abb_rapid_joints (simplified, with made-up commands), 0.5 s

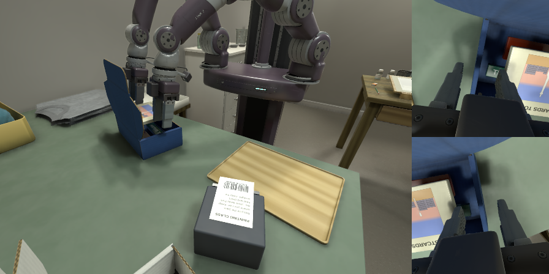R joints 22 27 5 122 0 15 -1, 412 -330 114, 17 -7 -98, -34 -94 1, 50. L joints -38 44 14 71 -6 43 22, 490 -127 114, 16 -4 -99, -34 -94 -2, 50. Torso joints 662. Base. Camera 882 262 379, -74 -43 -52, -52 86 2
T_ROB_R: MoveAbsJ [21.7,27.3,4.6,122.2,-0.4,15.2,-1.2], v10, fine, tool0;
T_ROB_R: g_MoveTo 50.3;
T_ROB_L: MoveAbsJ [-37.9,43.8,13.5,71.1,-5.6,42.6,21.6], v10, fine, tool0;
T_ROB_L: g_MoveTo 50.3;
Set_torso [662.0];
Set_base [0.0,0.0,0.0];

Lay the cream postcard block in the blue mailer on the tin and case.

T_ROB_R: MoveAbsJ [21.1,35.7,7.9,117.7,2.4,8.1,-3.3], v150, fine, tool0;
T_ROB_R: g_MoveTo 52.2;
T_ROB_L: MoveAbsJ [-37.4,51.2,14.7,66.7,-5.0,37.8,20.8], v150, fine, tool0;
T_ROB_L: g_MoveTo 52.2;
